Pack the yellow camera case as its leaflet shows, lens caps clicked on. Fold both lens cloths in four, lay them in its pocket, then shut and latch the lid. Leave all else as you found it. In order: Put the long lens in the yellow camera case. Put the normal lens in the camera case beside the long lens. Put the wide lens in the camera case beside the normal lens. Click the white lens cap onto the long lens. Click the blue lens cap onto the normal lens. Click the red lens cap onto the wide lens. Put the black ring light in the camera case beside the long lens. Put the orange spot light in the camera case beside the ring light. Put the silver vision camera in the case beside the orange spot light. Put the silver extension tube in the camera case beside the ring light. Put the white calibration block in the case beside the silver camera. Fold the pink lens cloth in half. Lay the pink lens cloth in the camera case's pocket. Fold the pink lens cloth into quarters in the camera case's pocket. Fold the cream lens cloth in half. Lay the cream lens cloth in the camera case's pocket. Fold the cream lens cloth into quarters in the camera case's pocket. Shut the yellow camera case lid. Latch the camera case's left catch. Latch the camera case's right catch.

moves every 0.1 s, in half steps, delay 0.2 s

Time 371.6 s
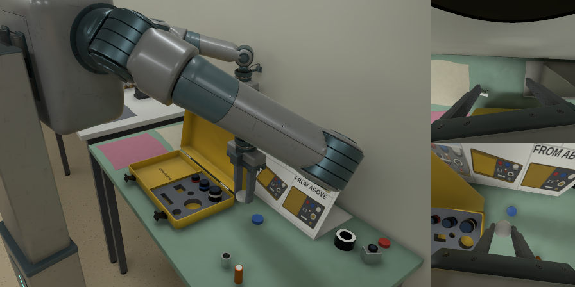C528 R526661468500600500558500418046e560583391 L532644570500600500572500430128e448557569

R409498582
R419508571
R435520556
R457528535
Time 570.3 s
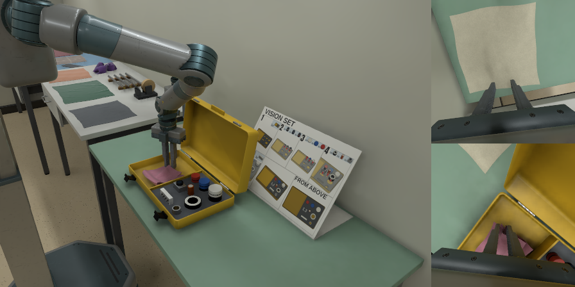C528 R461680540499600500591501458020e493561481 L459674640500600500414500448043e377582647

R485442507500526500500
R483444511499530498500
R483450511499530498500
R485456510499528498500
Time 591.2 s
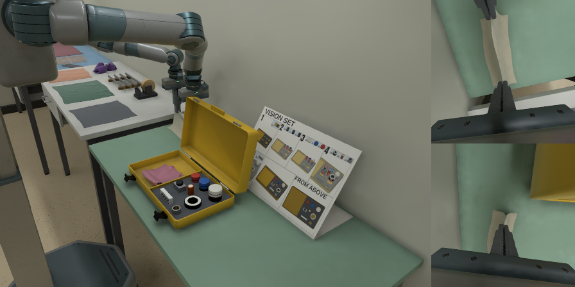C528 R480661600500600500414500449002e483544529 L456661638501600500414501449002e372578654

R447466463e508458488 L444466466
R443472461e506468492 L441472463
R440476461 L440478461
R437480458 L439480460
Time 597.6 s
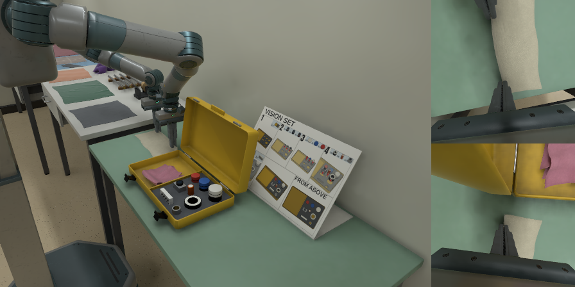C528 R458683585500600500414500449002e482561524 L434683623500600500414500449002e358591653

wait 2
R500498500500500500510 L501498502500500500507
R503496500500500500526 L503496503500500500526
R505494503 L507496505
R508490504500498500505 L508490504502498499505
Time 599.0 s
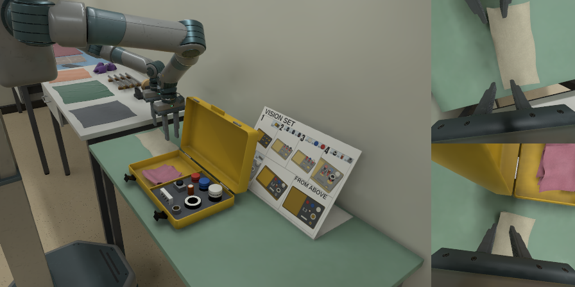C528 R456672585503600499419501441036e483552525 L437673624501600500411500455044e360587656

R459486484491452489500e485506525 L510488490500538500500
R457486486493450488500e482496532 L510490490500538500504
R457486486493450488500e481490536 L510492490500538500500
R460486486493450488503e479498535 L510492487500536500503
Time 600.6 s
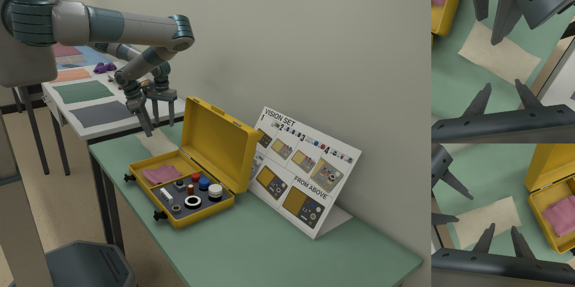C528 R434665583530595503507501400046e472551543 L444670615500600500407500537071e370581653

R471494518502464490500e474498529 L509506470500550500500
R472496520502464490500e474498529 L509508470500550500503
R474496521502464490500e480510519 L509508470500550500500
R474496521502464490500e486522509 L509508470500548500500
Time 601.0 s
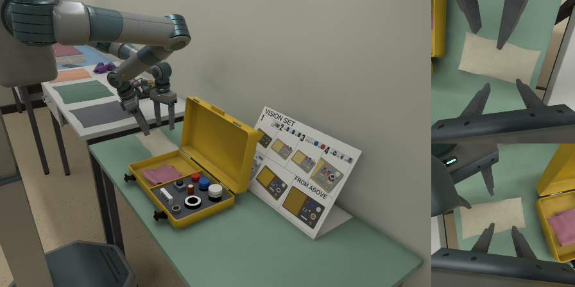C528 R429664586534593511529501404049e467551548 L446672610500600499423500564077e375580651

R475496517502466490500e489520506 L509506472500544500500
R479496515504472492500 L508504475500538500503
R483496511502478493500 L506502479502530499500
R488496507502486496500 L503502485502520499500
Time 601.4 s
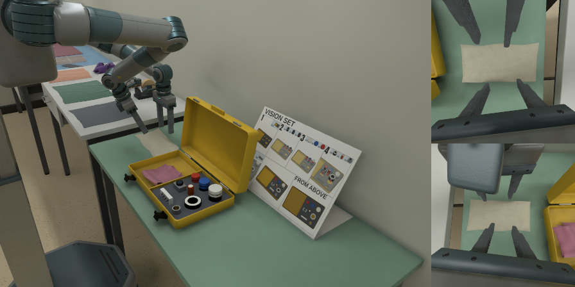C528 R425664589536591519546501411049e465554550 L447673606500600499441500581080e378579648

R494498505500492497500 L501500492500512500500
R497498503
hold
R499498498
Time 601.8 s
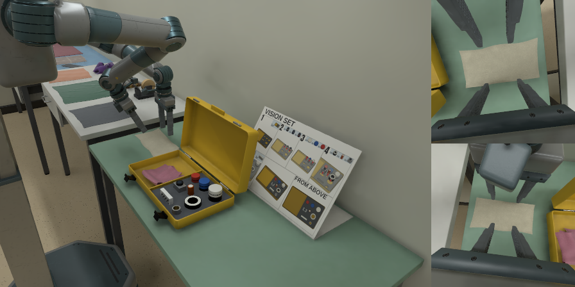C528 R424664590536591522551500414049e464554551 L448674605500600500448500586080e379579648

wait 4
R499498496
hold
hold
hold
L497502497
L497506497
L496514495
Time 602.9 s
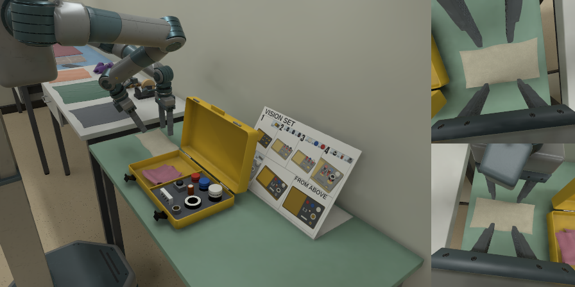C528 R424664590536591522551500414049e464554552 L448674605500600499449500586080e379579648

L498520494502500499500
L497528493502498499500
L495532491
L494532492
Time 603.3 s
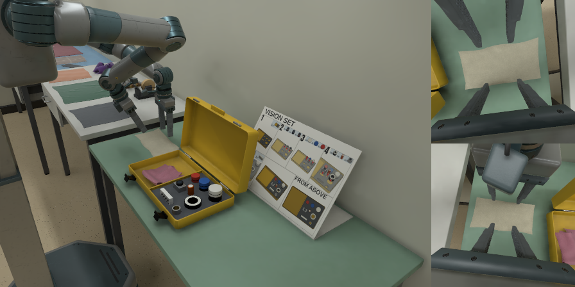C528 R424664590536591521551500414049e464554552 L447676604500600499449500586080e379580647

L494530492
L495524494
L496516495
L497508497
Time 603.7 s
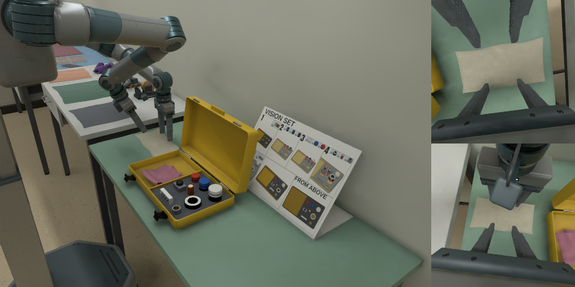C528 R424664590536591521551500414049e464554552 L447681603500600500448500585080e379583645

hold
hold
hold
hold
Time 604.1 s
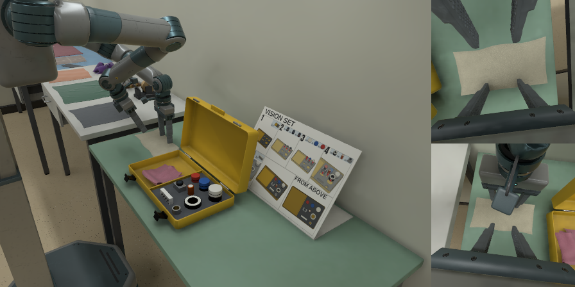C528 R424664590536591522551500414049e464554552 L447683603500600500448500585080e379584644

L499500498
L499502498
hold
L499504498
hold
L499504498
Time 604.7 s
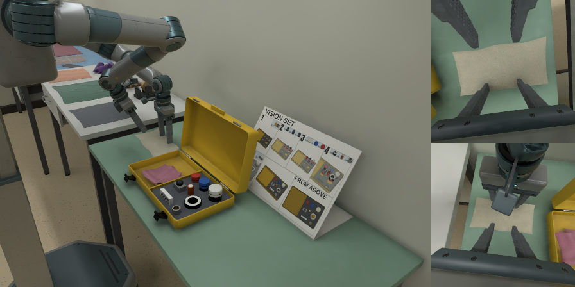C528 R424664590536591521551500414049e464554552 L447683603500600500448500585080e379585644

hold
L500504497
hold
L497500497502498499490
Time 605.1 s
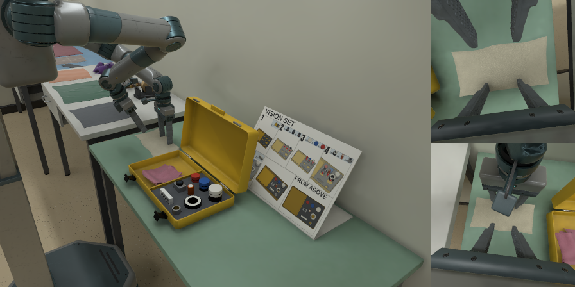C528 R424664590536591522551500414049e464554552 L447684603500600500448500585080e379585644

L499500498502498499490
L499500498502500499494
L499500498500500500500
L499502498500500500490
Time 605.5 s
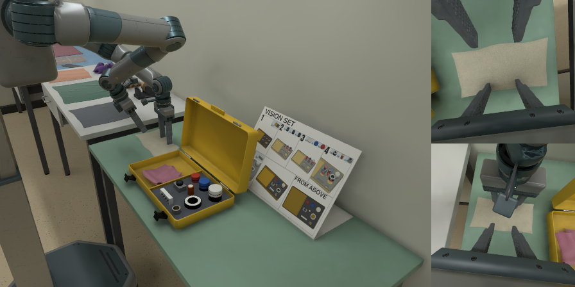C528 R424664590536591522551500414049e464554552 L447685603500600500447500585067e379585644

hold
hold
L499500498
L499500498500500500490
L499502498
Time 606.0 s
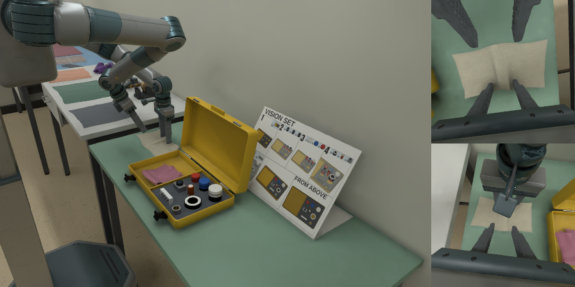C528 R424664590536591522551500414049e464554552 L447685603500600500447500585057e379585644

L499502498500500500497
hold
L499500498500500500490
hold
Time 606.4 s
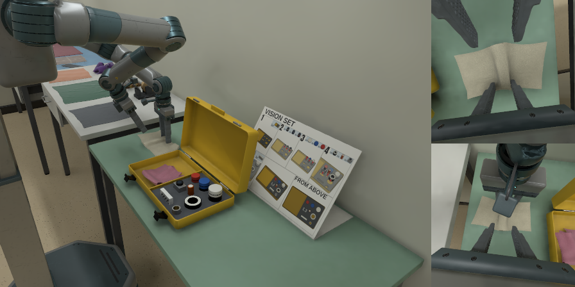C528 R424664590536591522551500414049e464554551 L447685603500600500447500585044e379585644

L499502498500500500490
hold
L499502498500500500497
hold
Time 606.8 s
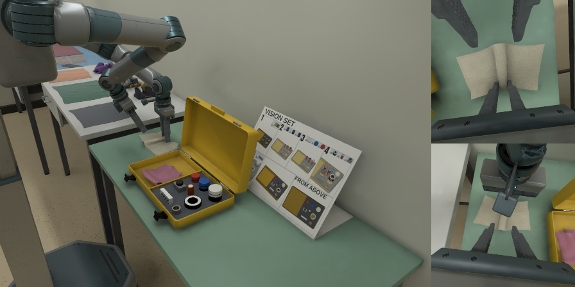C528 R424664590536591521551500414049e464554551 L447685603500600500447500585025e379585644

L499500498500500500490
hold
L499502498502500499497
hold
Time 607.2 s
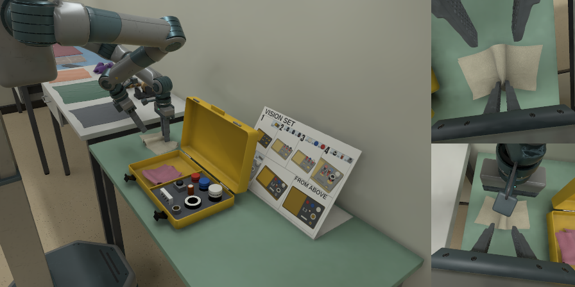C528 R424664590536591522551500414049e464554551 L447685603500600500447500585013e379586644

L497502497500500500495
L497500497500500500495
hold
L499502498
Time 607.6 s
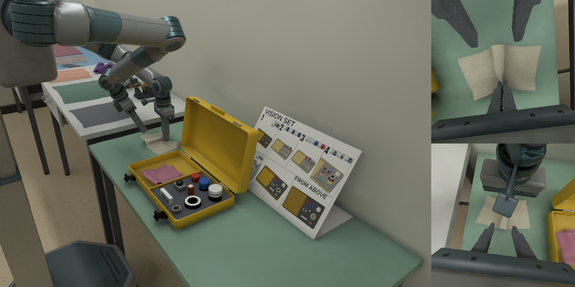C528 R424664590536591522551500414049e464554551 L447685603501600500447500585004e379586644

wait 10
L499500498
hold
L499502498
hold
hold
hold
hold
hold
hold
hold
hold
L499500498
hold
L499502498
hold
hold
hold
hold
hold
hold
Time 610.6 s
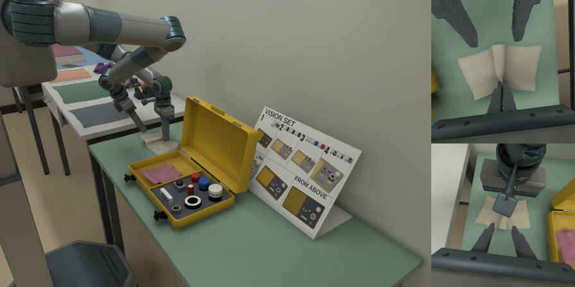C528 R424664590536591522551500414049e464554551 L447685603500600500447500585004e379586644

hold
hold
L499500498
hold
L499502498
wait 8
L499500498
hold
L499502498
hold
hold
R502500499 L499502498498500501500
R503502500500500503500 L499502498498500504500
R508504504498500504500 L499500498497500505500
R512508506497498505503 L499500498495500509500
R516510507496498508500 L499498498493500513500
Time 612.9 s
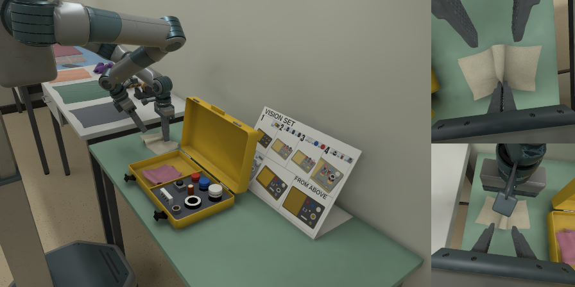C528 R424664590536591521551500414049e464554551 L447685603499600499447500585004e379586643

R519512508495498509500 L499496498490500516500
R520514509495498509500e522500477 L499496498490500519500
R522514511493498511500e523510471 L499494498488500520500
R520516509494500512500 L497494497488500520500
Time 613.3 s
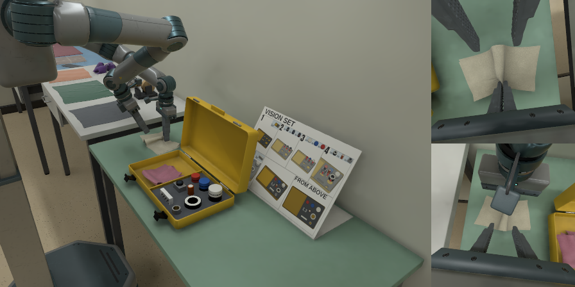C528 R426665591533592520552500415052e466553549 L447685603494600496447500585003e381585642

R520518509494500512500 L499494496488500517500
R519526508495500509500 L499494496490500513500
R520532509495500509500e511528478
R518540509496498508500e512546470 L497496497498500504500
